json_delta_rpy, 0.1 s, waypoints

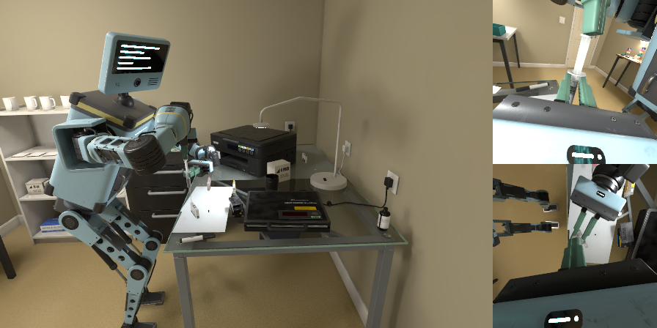R 375 -111 271, -5 26 -96, 98 21 0, 0. L 379 -112 186, -45 -89 -2, -89 45 -1, 16. Base. Camera 597 -1217 621, 3 94 -34, 100 -5 -3

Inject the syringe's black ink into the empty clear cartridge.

{"right": {"position": {"x": -0.2, "y": -0.1, "z": -8.0}, "rotation": {"roll": 0.2, "pitch": 0.4, "yaw": 0.0}}, "left": {"position": {"x": -0.2, "y": 0.1, "z": 3.5}, "rotation": {"roll": -0.5, "pitch": 0.2, "yaw": 0.4}, "grip": 0.00}, "base": {"forward": 0.1, "left": -0.4, "turn_left": 0.0}}
